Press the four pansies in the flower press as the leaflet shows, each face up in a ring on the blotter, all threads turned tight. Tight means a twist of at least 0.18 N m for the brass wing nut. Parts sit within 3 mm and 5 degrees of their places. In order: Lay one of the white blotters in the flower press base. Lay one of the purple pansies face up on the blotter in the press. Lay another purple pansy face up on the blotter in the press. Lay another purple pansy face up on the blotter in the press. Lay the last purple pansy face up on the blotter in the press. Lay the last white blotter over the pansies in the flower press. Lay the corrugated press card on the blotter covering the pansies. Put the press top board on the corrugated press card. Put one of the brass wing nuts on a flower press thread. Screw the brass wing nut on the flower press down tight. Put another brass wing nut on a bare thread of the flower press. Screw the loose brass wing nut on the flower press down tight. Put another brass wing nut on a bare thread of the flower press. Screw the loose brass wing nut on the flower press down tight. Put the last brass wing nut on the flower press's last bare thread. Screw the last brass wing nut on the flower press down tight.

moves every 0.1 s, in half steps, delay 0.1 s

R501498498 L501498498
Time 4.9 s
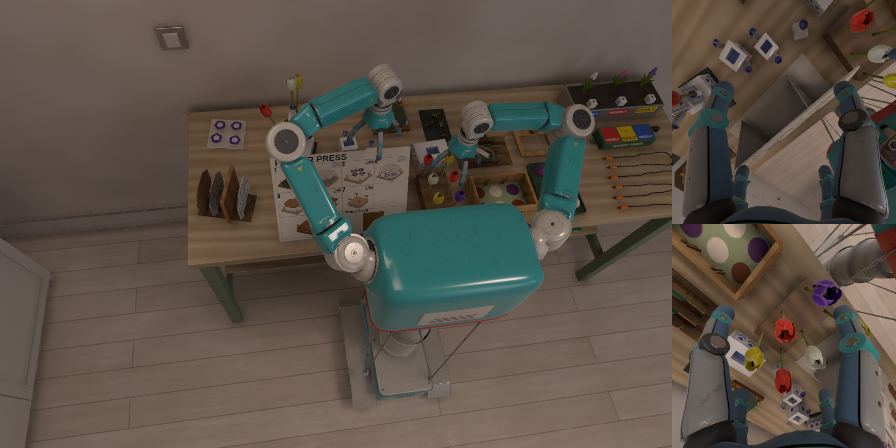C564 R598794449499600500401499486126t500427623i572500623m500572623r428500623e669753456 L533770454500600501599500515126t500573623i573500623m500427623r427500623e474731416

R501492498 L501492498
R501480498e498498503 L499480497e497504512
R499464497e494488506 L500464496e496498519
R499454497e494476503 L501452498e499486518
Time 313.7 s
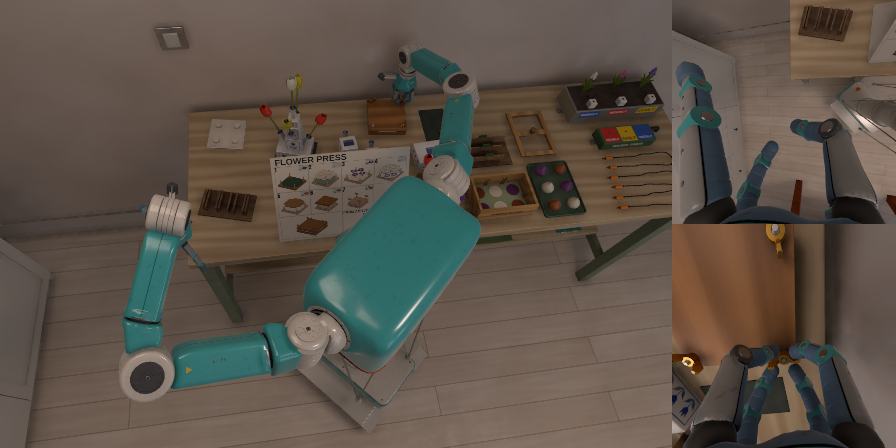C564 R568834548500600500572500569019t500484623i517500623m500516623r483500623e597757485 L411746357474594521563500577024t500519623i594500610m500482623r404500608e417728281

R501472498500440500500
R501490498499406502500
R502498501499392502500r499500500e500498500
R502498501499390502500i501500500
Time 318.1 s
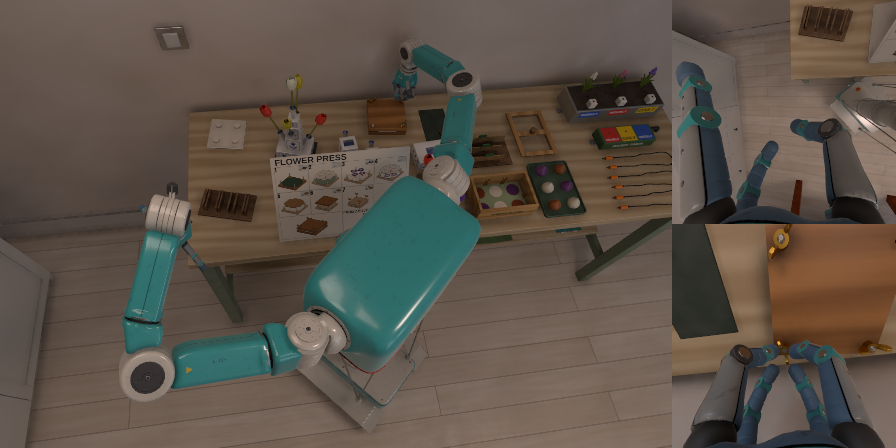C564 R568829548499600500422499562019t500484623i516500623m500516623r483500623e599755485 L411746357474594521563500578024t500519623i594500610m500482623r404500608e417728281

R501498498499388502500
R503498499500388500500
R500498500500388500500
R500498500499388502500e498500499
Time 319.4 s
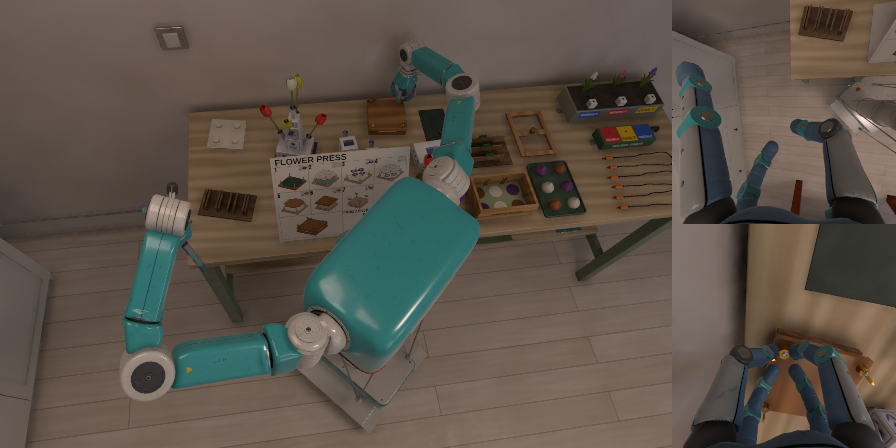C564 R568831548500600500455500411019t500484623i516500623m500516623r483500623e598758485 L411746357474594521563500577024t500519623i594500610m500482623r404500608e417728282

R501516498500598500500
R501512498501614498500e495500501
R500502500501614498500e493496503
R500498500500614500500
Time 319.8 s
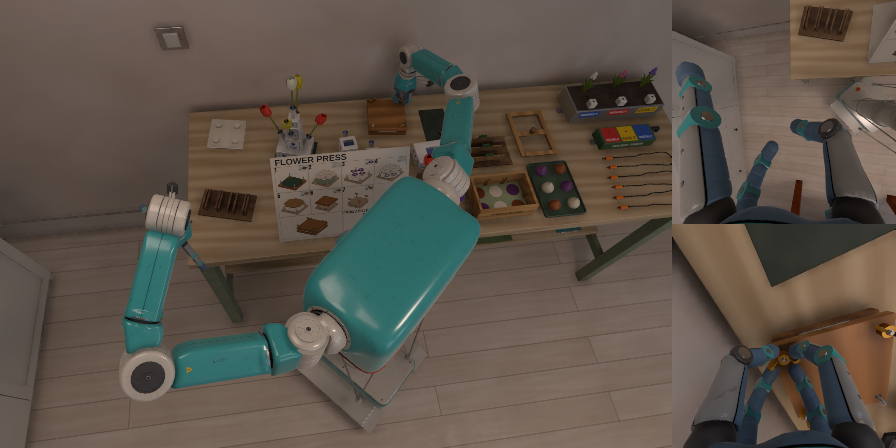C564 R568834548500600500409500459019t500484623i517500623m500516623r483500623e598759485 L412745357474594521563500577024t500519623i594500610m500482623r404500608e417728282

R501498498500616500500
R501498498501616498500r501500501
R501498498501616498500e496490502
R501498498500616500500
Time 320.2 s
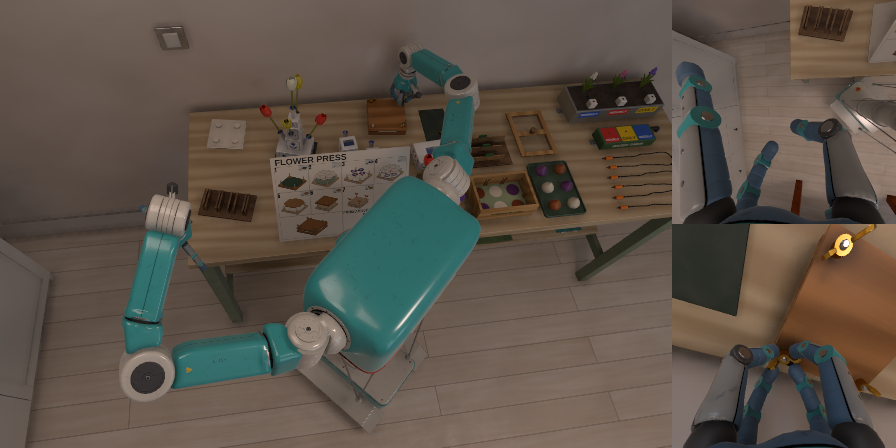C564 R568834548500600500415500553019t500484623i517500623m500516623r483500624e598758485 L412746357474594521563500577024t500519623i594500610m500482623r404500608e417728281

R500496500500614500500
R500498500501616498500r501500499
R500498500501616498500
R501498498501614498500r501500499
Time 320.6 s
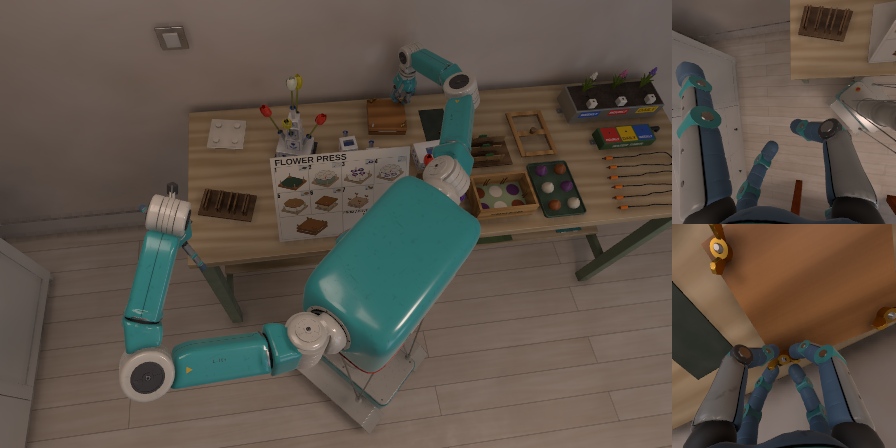C564 R568834548500600501475500597019t500484623i517500623m500516623r483500624e597758485 L412746357474594521563500577024t500519623i594500610m500482623r404500608e417728281

R501496498500616500500
R500496500500616500500r502500499e495492501
R500494500501606498500
R501478498
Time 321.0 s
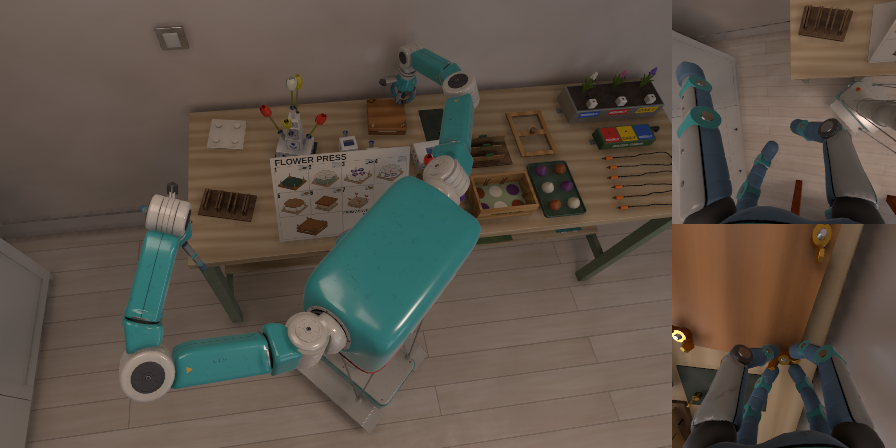C564 R568834548500600500557500582019t500484623i517500623m500516623r483500623e597757485 L412746357474594521563500578024t500519623i594500610m500482623r404500608e417728281

R501464498500498500500
R501472498499444502500
R501490498499406502500r501500500
R503498499499390502500r499500500
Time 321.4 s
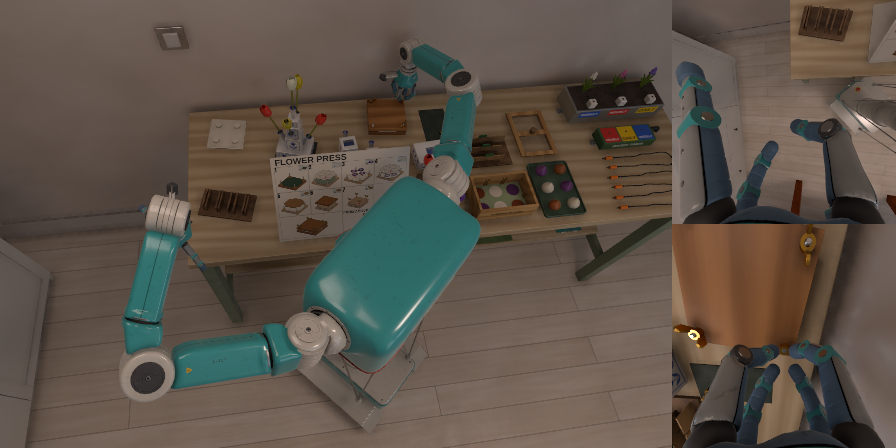C564 R568829547500600500545500589019t500484623i517500623m500516623r484500623e598754485 L411746357474594521563500577024t500519623i594500610m500482623r404500608e417728282

R502498501499388502500
R500496500499388502500
R501498498501388503500e502500501
R501498498502388501500
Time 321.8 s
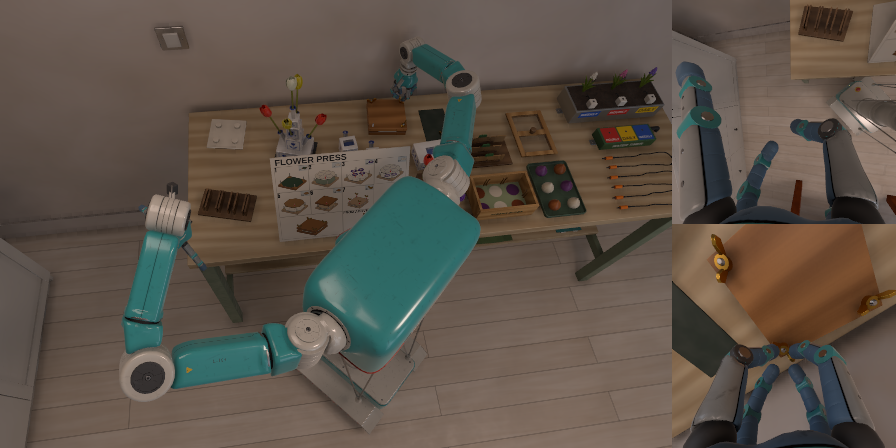C564 R568829548500600500464500593019t500484623i517500623m500516623r483500623e598756485 L411746357474594521563500577024t500519623i594500610m500482623r404500608e417728282

R500496500500388500500
R503498499499388502500
R501498498499388502500
R501498498500388500500e496496502
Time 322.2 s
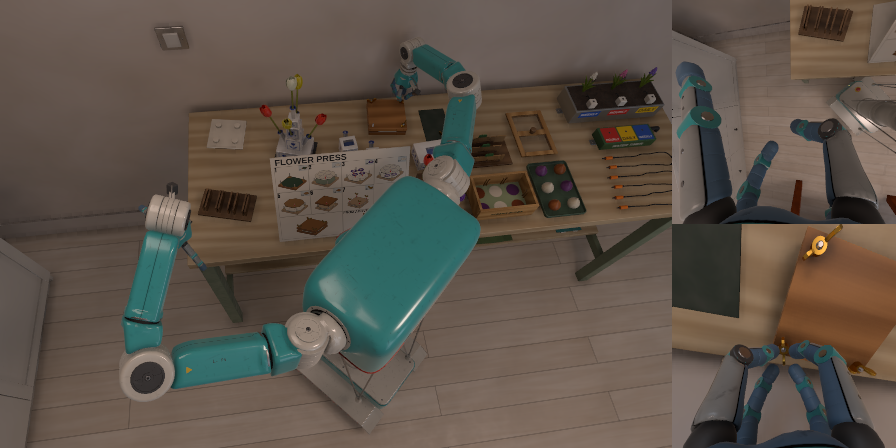C564 R568829548499600500403499525019t500484623i517500623m500516623r483500623e599756484 L411746357474594521563500577024t500519623i594500610m500482623r404500608e417728282

R501498498499388502500
R500496500499388502500
R501500498500388500500
R501506498499388502500
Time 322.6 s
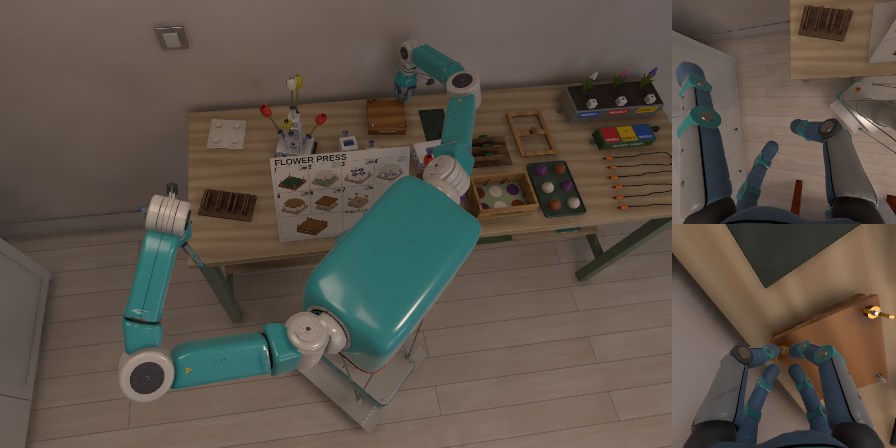C564 R568829548500600500417500444019t500484623i517500623m500516623r483500623e599756485 L411746357474594521563500578024t500519623i594500610m500482623r404500608e417727281

R501514498499404502500
R502520501500484500500
R502520501501568498500
R501510498501606498500e497500501
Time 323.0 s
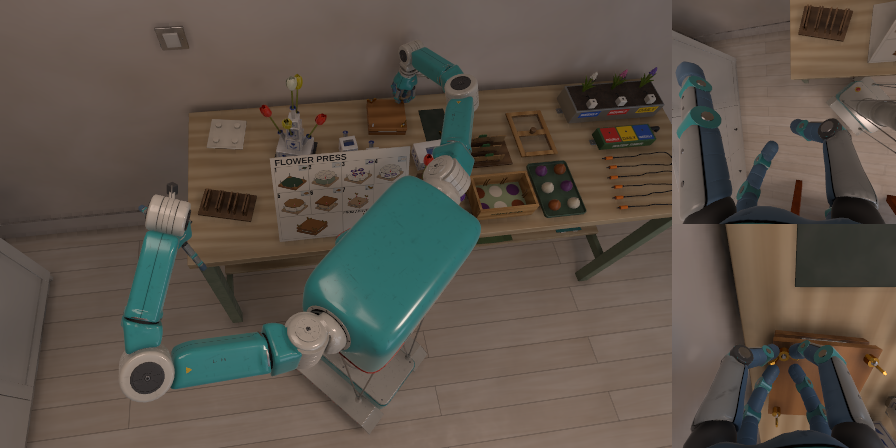C564 R568833548500600499434499425019t500484623i517500623m500516623r483500623e598759485 L411746357474594521563500578024t500519623i594500610m500482623r404500608e417727281

R501502498501614498500e497492501
R500498500503616499500
R500496500501616498500
R501498498500616500500
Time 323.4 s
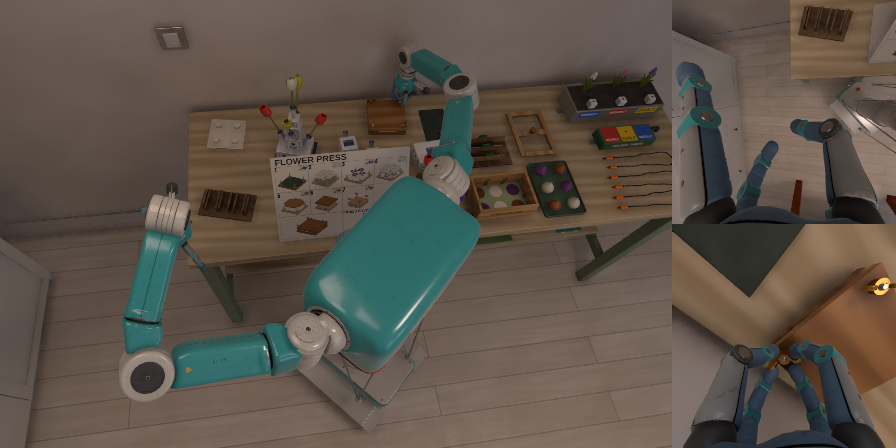C564 R568834548500600500400500501019t500484623i517500623m500516623r483500623e597759485 L411746357474594521563500577024t500519623i594500610m500482623r404500608e417728282

R501498498501616498500r501500501
R501498498501616498500
R500498500501614498500e496492500
R500498500501614498500
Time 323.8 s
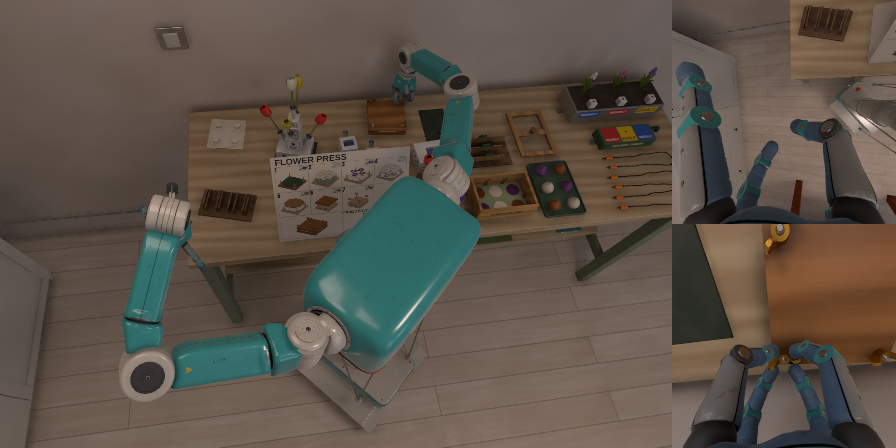C564 R568834548500600500437500577019t500484623i517500623m500516623r483500624e598759485 L411746357474594521563500577024t500519623i594500610m500482623r404500608e417728282

R501496498501616498500r501500499
R501498498502616501500
R500498500502616501500r502500499
R501496498501616498500r502500499
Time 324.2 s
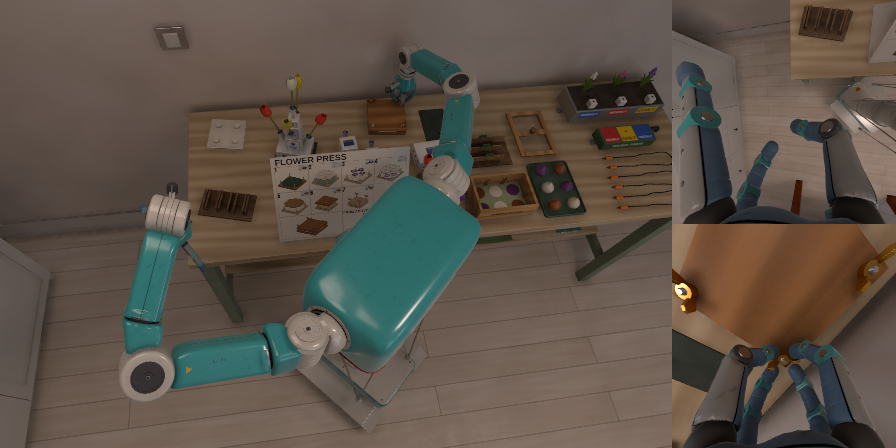C564 R568834548500600501518499598019t500484623i517500623m500516623r483500624e597757485 L411746357474594521563500577024t500519623i594500610m500482623r404500608e417728281

R501496498501608498500e495494504
R501498498500568500500
R501496498r502500499
hold
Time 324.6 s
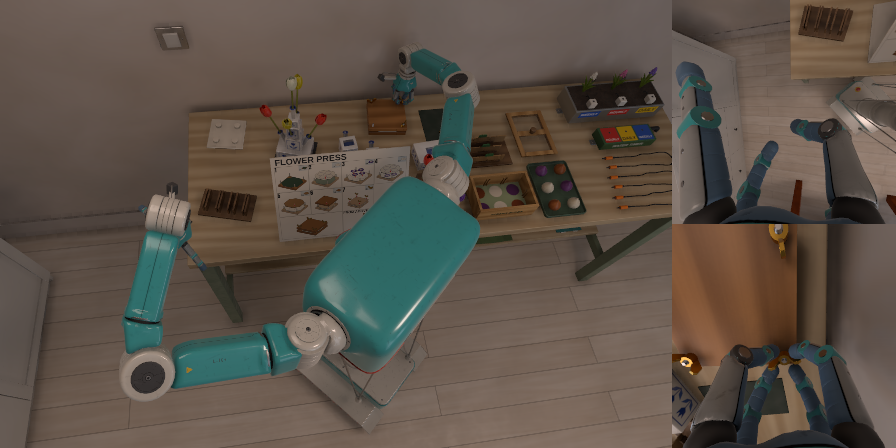C564 R568834548500600500572500569019t500484623i517500623m500516623r483500623e597757485 L411746357474594521563500578024t500519623i594500610m500482623r404500608e417728282

R500496500500500500500
hold
hold
R501480498500488500500
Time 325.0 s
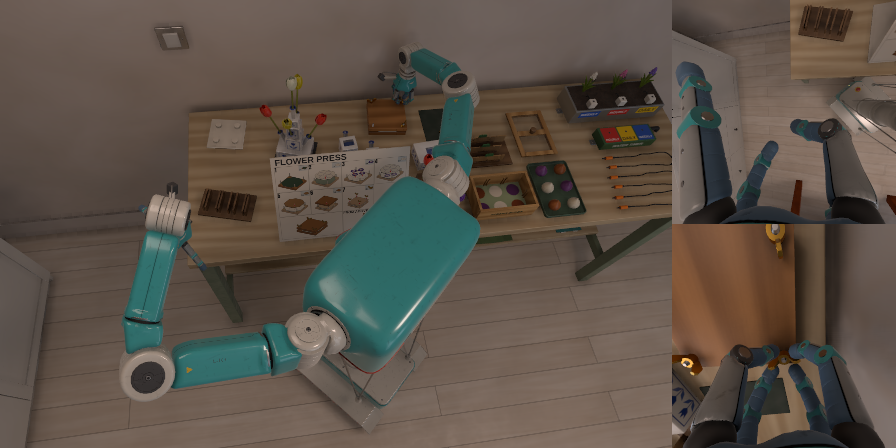C564 R568834548500600500572500569019t500484623i517500623m500516623r483500623e596757485 L411746357474594521563500577024t500519623i594500610m500482623r404500608e417728282

R501464498500472500500r502500499
R503470499500438500500
R501488498499406502500r499500500
R503498499499392502500
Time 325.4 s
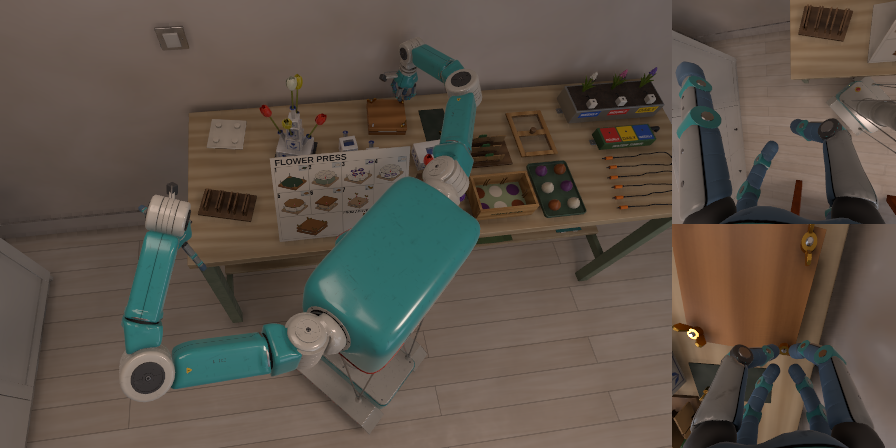C564 R568829548500600500535500594019t500484623i517500623m500516623r484500623e598755485 L411746357474594521563500577024t500519623i594500610m500482623r404500608e417728282

R503500499499388502500e501498498
R501498498499388502500
R500496500500388500500
R501498498500388500500
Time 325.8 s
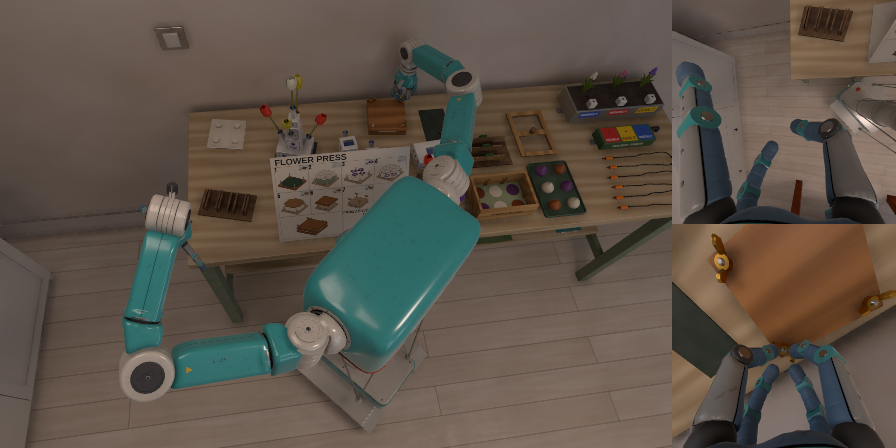C564 R568829548500600500454500589019t500484623i517500623m500516623r483500623e598755485 L411746357474594521563500577024t500519623i594500610m500482623r404500608e417728282

R501498498499388502500
R503498499499388502500
R500496500499388502500
R500498500499388502500e498500499
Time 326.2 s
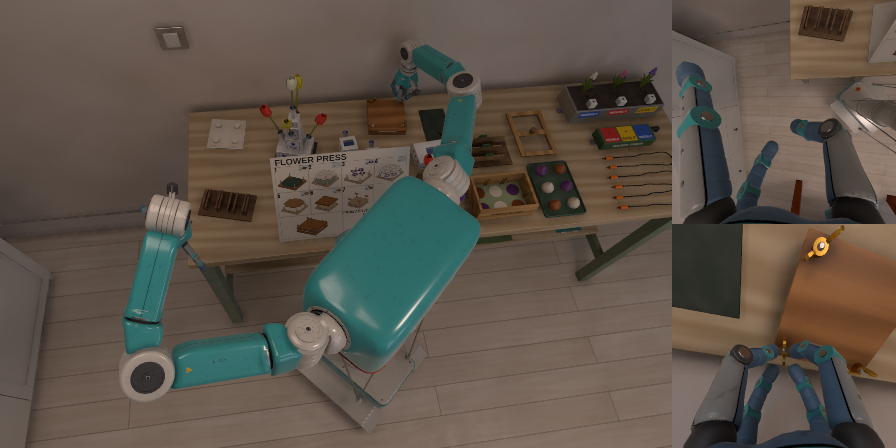C564 R568829548500600500403500524019t500484623i517500623m500516623r483500623e599756484 L411746357474594521563500577024t500519623i594500610m500482623r404500608e417728282

R501498498499388502500
R501496498499388502500
R501498498500388500500
R501508498500388500500
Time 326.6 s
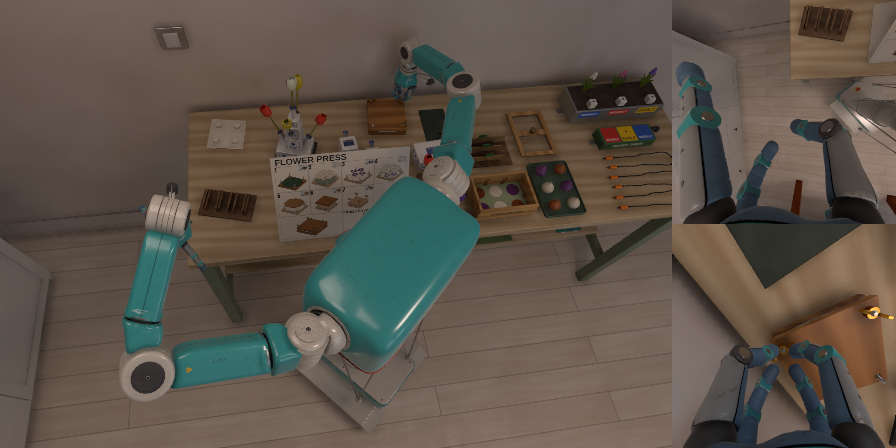C564 R568829548500600500417500444019t500484623i517500623m500516623r483500623e599757485 L411746357474594521563500577024t500519623i594500610m500482623r404500608e417728282

R500516500499404502500e493508500
R502518501499484502500
R502518501502568501500
R501512498501606498500
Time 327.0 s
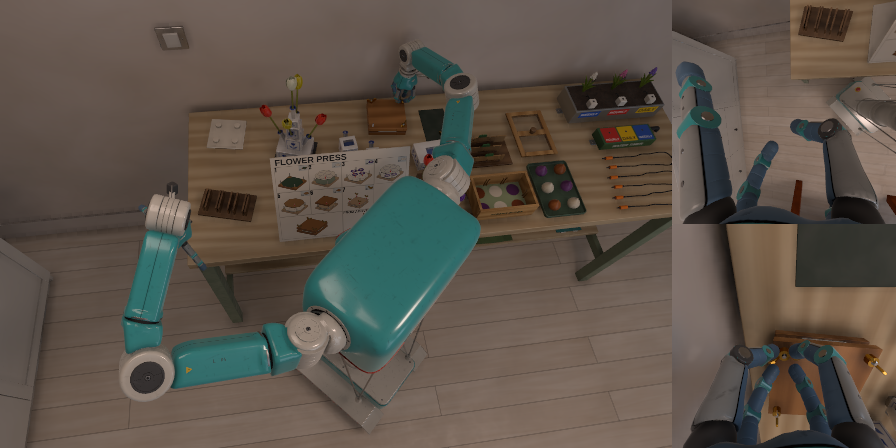C564 R568833548500600499433499425019t500484623i517500623m500516623r483500623e598758485 L411746357474594521563500577024t500519623i594500610m500482623r404500608e417728281

R501502498501614498500
R501498498501616498500
R501498498501616498500e500494500
R501498498501616498500r501500500
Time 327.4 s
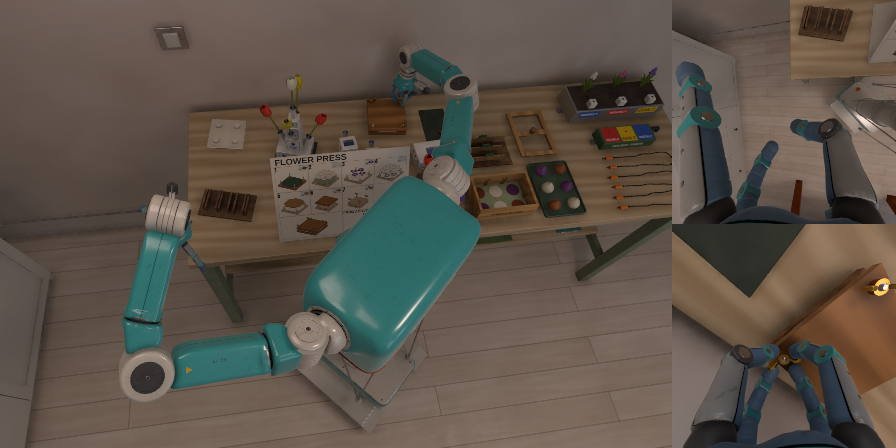C564 R568834548500600500400500501019t500484623i517500623m500516623r483500623e598759485 L411746357474594521563500578024t500519623i594500610m500482623r404500608e417728281

R501498498500616500500
R501498498500616500500
R502498501501616498500e495494501
R500498500501616498500
